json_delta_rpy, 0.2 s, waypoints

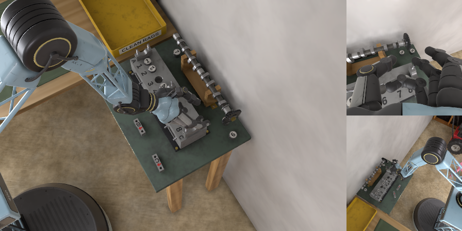R 806 -62 1000, 74 -34 -58, -42 -91 1, 39, tips 0 -33 176, 30 60 178, 0 30 178, -30 -25 119. Base. Camera 457 -496 2252, 20 34 -92, 85 -53 -1

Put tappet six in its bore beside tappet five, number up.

{"arm": {"position": {"x": 3.9, "y": -28.1, "z": -2.2}, "rotation": {"roll": 0.7, "pitch": 0.3, "yaw": 9.5}, "thumb": {"thumb_x": 0.0, "thumb_y": -0.3, "thumb_z": -0.5}, "index": {"index_x": 0.0, "index_y": 0.7, "index_z": 0.2}, "middle": {"middle_x": 0.0, "middle_y": 0.3, "middle_z": 0.5}, "ring": {"ring_x": 0.0, "ring_y": 0.0, "ring_z": -0.1}}, "base": {"forward": -0.1, "left": 0.0, "turn_left": 0.0}}
